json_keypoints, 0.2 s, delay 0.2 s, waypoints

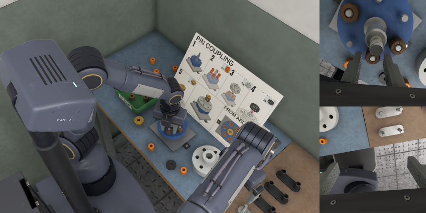R 352 -231 276, 0 0 -100, 0 -100 0, 110. L 374 111 91, 0 0 -100, 58 -82 -1, 34. Base. Camera -32 -420 1133, 34 49 -80, 82 -57 0
{"right": {"points": [351.9, -230.7, 396.2, 351.7, -165.7, 276.2, 351.7, -295.7, 276.2]}, "left": {"points": [374.5, 110.6, 210.7, 389.5, 89.1, 90.5, 358.5, 133.1, 90.9]}, "base": [0.0, 0.0, 0.000]}

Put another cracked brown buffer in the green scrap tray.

{"right": {"points": [351.5, -230.5, 396.6, 351.4, -165.4, 276.6, 351.4, -295.4, 276.5]}, "left": {"points": [374.2, 111.2, 202.7, 382.6, 98.9, 82.7, 365.4, 123.3, 82.7]}, "base": [0.5, -0.1, -0.001]}
